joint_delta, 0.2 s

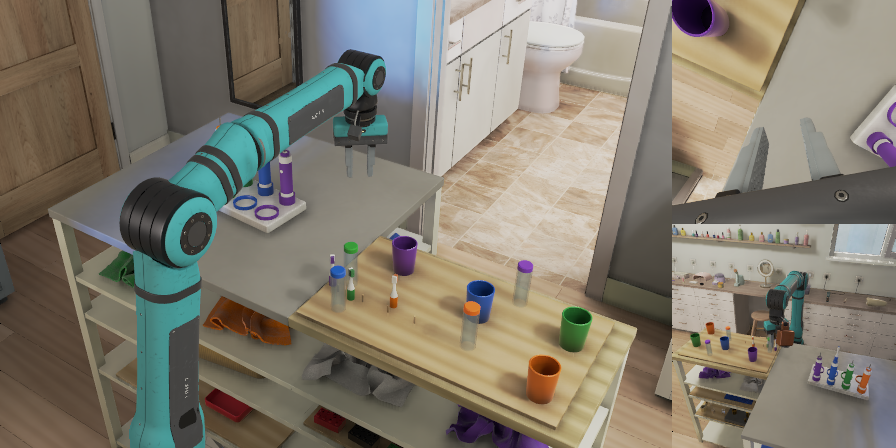R joints 4 4 84 0 91 -39, 701 -39 1065, 1 1 -100, -57 82 0, 33. Base. Camera -548 -732 1856, 72 43 -55, 51 -86 -1

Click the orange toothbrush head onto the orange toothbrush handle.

R562478541495482562500 B500500500
